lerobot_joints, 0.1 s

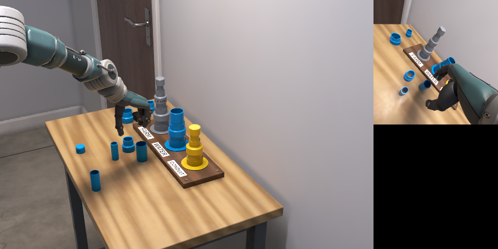R joints -10 129 -10 119 92 -21 38, 475 -343 126, -1 2 -100, 100 6 -1, 63, tips 15 8 125, 24 86 126, 6 86 126, -10 40 66, -21 39 59. Torso joints 575. Base. Camera -216 -1400 796, 57 67 -47, 76 -65 -1
{"j1.pos": -10.3, "j2.pos": 129.4, "j3.pos": -10.5, "j4.pos": 119.1, "j5.pos": 92.5, "j6.pos": -21.2, "j7.pos": 38.4, "grip.pos": 66, "thumb_x.pos": 14.9, "thumb_y.pos": 7.6, "thumb_z.pos": 124.6, "index_x.pos": 24.1, "index_y.pos": 85.9, "index_z.pos": 125.6, "middle_x.pos": 6.4, "middle_y.pos": 86.1, "middle_z.pos": 125.8, "ring_x.pos": -10.1, "ring_y.pos": 40.0, "ring_z.pos": 66.0, "little_x.pos": -21.2, "little_y.pos": 39.3, "little_z.pos": 59.4, "t1.pos": 575.1, "forward.pos": 0.0, "left.pos": 0.0, "turn_left.pos": 0.0}

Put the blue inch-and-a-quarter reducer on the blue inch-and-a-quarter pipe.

{"j1.pos": -10.4, "j2.pos": 129.7, "j3.pos": -10.3, "j4.pos": 119.2, "j5.pos": 92.3, "j6.pos": -21.2, "j7.pos": 38.7, "grip.pos": 66, "thumb_x.pos": 14.9, "thumb_y.pos": 7.5, "thumb_z.pos": 124.6, "index_x.pos": 24.1, "index_y.pos": 86.1, "index_z.pos": 125.6, "middle_x.pos": 6.4, "middle_y.pos": 86.3, "middle_z.pos": 125.8, "ring_x.pos": -10.2, "ring_y.pos": 40.0, "ring_z.pos": 66.0, "little_x.pos": -21.5, "little_y.pos": 39.3, "little_z.pos": 58.8, "t1.pos": 575.2, "forward.pos": 12.1, "left.pos": 43.0, "turn_left.pos": 5.3}
